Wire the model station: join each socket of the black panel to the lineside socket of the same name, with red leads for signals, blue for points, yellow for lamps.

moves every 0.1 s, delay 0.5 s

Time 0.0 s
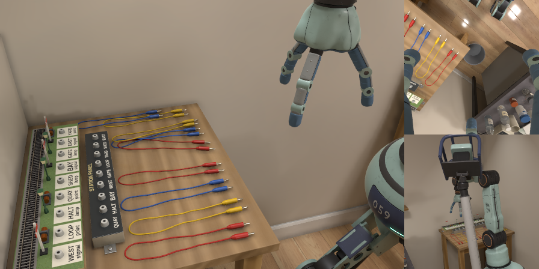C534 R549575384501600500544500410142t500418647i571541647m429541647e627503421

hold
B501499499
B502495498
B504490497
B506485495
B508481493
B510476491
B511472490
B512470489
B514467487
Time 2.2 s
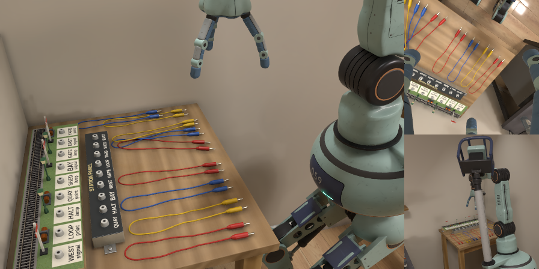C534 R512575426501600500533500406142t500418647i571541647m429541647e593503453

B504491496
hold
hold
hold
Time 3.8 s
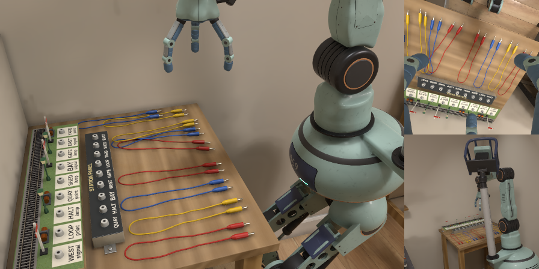C534 R500583442501600500504500400123t500430647i560535647m440535647e581503466

R502520497500517500500t500508500i490494500m510494500
R502521497501517500500t500509500i490494500m510494500
R503521498501517500500t500509500i490494500m510494500
R503520497500517500500t500510500i490494500m510494500
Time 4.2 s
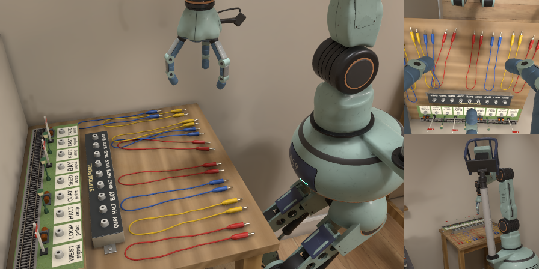C534 R502593440501600501477501403100t500438646i548528647m452528647e579503466

R503520497500518500500t500512500i490494500m510494500
R503520497500518500500t500512500i491495500m509495500
R503520497500518500500t500512500i496497500m504497500
R503520497500517500500t500512500i497498500m503498500
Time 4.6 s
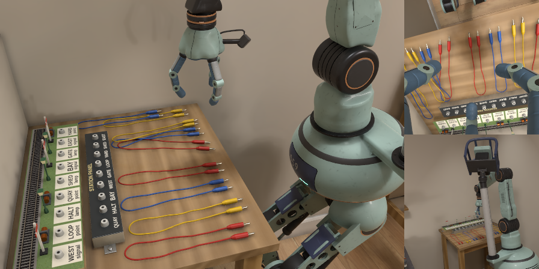C534 R503602439501600502452502412076t500447646i537522647m463521647e576504465

R503520497500517499500t500502500i496498499m504498499
R503521497500518499500t500507497i487493495m513493495
R502521497500517500500t500502499i497498499m503498499
R502520497500517500500t500511497i490494496m510494496
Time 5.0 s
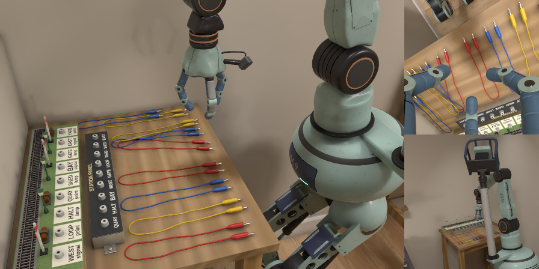C534 R504611438502600502430503429050t500461647i526515647m474515647e573505464

R503520497500517500500t500500502i506504503m494504503
R503518498500516500500t500499501i502501501m498501501
R502511499500510500500t500497502i508504503m492504503
hold
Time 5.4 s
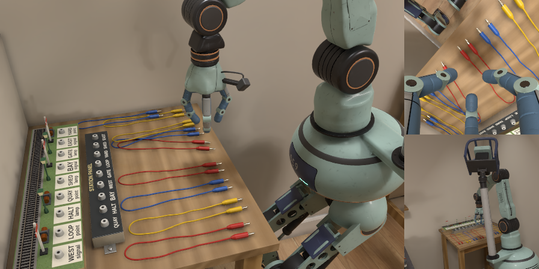C534 R506620437504600502413504450035t500470646i520512646m480512646e568506462

hold
R500500500
Rt500493500i493496500m507496500
Ri493496500m507496500
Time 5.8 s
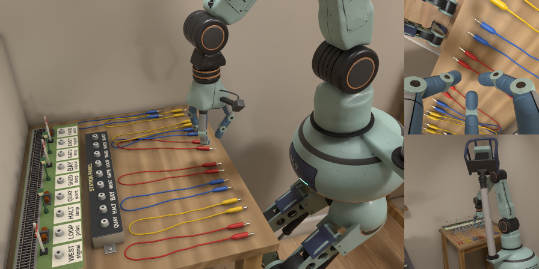C534 R507629435504600501403504475029t500474646i518511645m482511645e563507460

hold
hold
Rt500499500
Ri499500500m501500500
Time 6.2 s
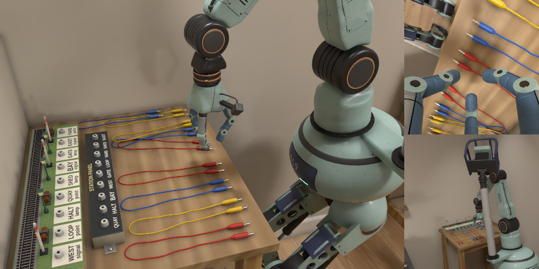C534 R507630435504600501403504477036t500474646i522512647m478512647e562508460

hold
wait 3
R501513499500501500500
R502526499500502500500
R501532499500502500500
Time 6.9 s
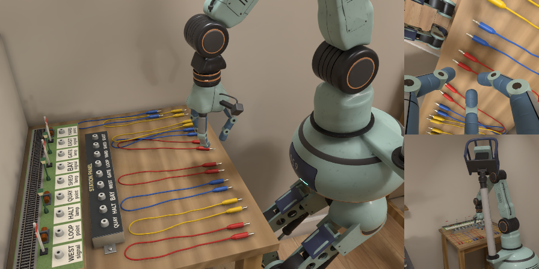C534 R507630435504600501403504477029t500466646i515509647m485509647e562508460

R502534499500502500500
R502529498
R501524499499501500500
R501517500
R501511500
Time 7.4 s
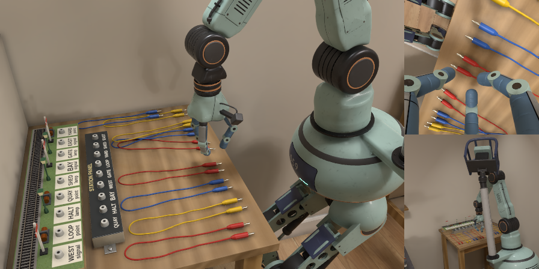C534 R507637435504600501402504479029t500466646i515509647m485509647e559509458

R500508500
R500506500
R500504500
R500503500
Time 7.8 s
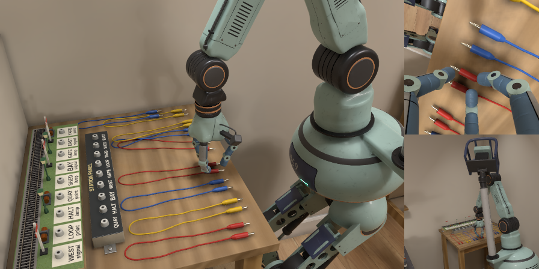C534 R508649435505600501402505481029t500466646i515509647m485509647e549514454

hold
hold
Ri499499500m501499500
hold
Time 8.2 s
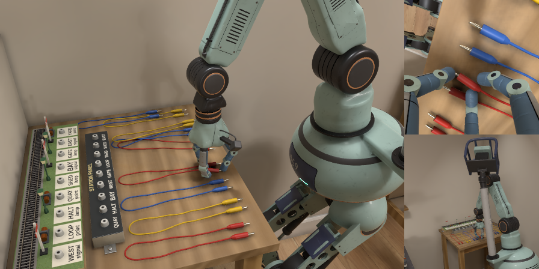C534 R508652435505600500402505481029t500466646i515509647m485509647e546515453

Rm501500500
Rt500501501
Ri500500501
Rm500500501
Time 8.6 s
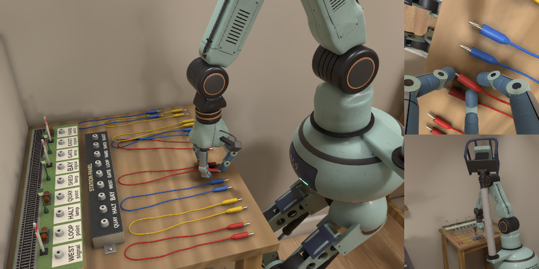C534 R508652434504600500402504481029t500466646i515508647m485508646e546516453

hold
hold
hold
hold
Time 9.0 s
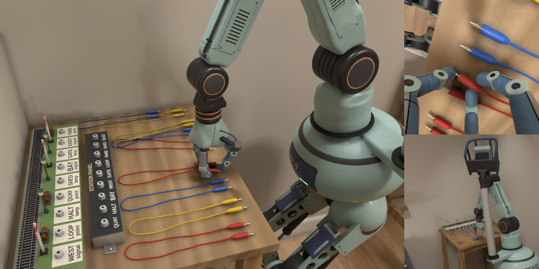C534 R508652434504600500402504481028t500466646i514508646m486508646e546516453

R499501500502500492500
R498500500503500484500
R497500499504500481500
R498500500504500480500
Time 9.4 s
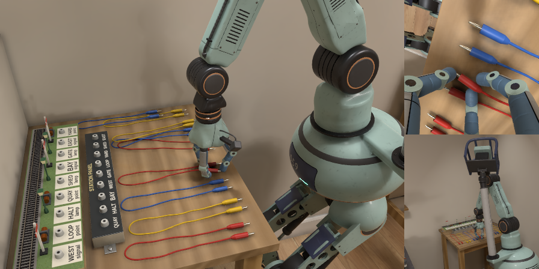C534 R508652434504600500402504481027t500468647i514508647m486508647e546515453

R499501500504500480500
R498501500504500480500m499501501
R498501500503500480500
R498502500503500480500
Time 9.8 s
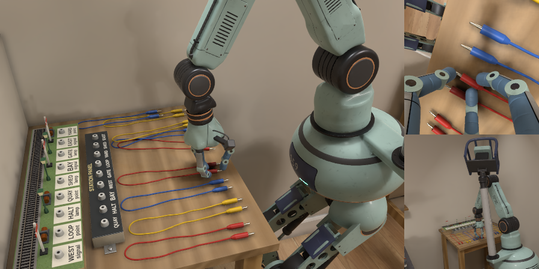C534 R508652434519598503404519481027t500467647i514508647m486508647e542518452

R499502500504500481500
R499502500504500482500
R499501500502500488500
R500501500
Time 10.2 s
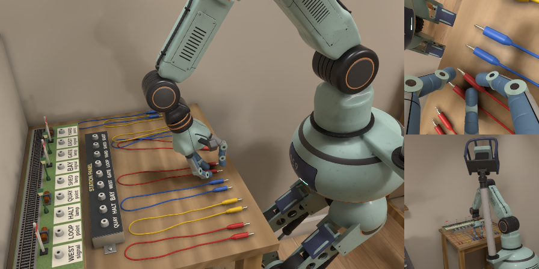C534 R508651434543590509412544483026t500467647i514507647m486508647e531527448

hold
hold
hold
Rt500499500i500501500m500501500
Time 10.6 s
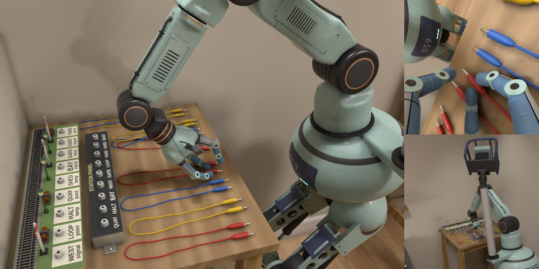C534 R507651434568572514429569486026t500467647i514507647m487507647e519540445

Ri500502500m500501500
hold
Rt500499500
hold
hold
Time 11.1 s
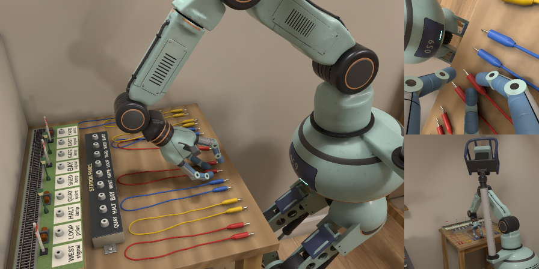C534 R507651434569571514430570486026t500467647i514507647m486507647e518542445

Rm500500501
hold
hold
R500491500t500500499i502501500
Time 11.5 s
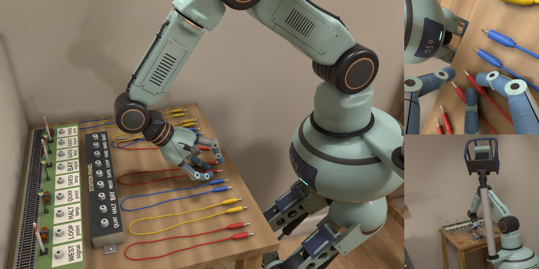C534 R508651434569571514430570486027t500466647i514508647m487507647e518542445

R500481500i503502499m499501499
R500478500i502501500m499501499
R500480500i501500500
R500483500i499500500m499501500
R500486500m499501500
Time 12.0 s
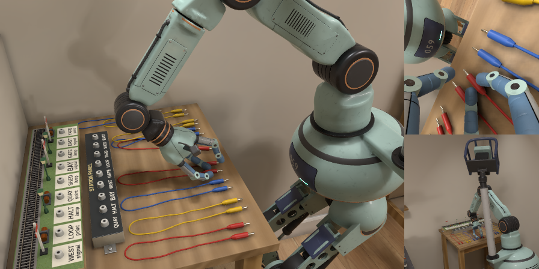C534 R507651434569571514430570486027t500466647i514508647m487507648e518542445

R500492500
hold
hold
hold
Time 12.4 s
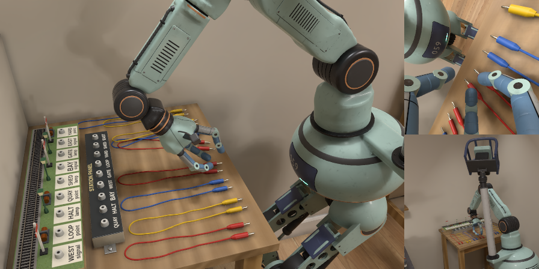C534 R507643434569571514430570486030t500466646i516509647m486507647e522537446

R501500500499500506500
R501500500498500513500
R502499501497500516500
R502499501497500516500
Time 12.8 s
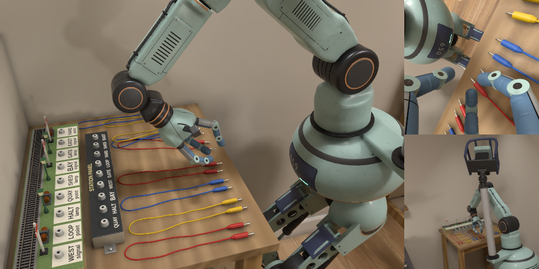C534 R507639434569571514430570486030t500466646i515509646m485508647e523535447

R502500500497500516500
R502500500497500516500
R502500500497500516500
R502500500497500516500
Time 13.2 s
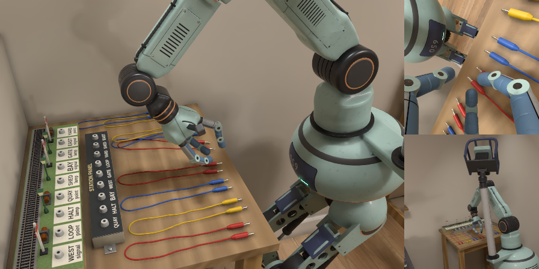C534 R507639434562577512424563485030t500466646i515509646m485508647e527530448

R502500500497500516500
R502500500497500516500
R502500501497500516500
R502500501497500514500
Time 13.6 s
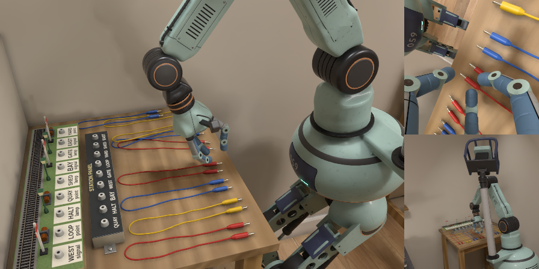C534 R508640434541591508411542482030t500466646i515509646m485508647e538521451

R501500500498500509500
hold
hold
R499509500500501500500
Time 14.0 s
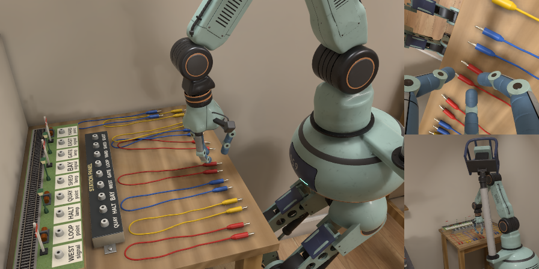C534 R508640434518598504404518481030t500466646i515509646m485508647e550513455

R498518500500502500500
R497520499
R498518499500501500500
R499514500
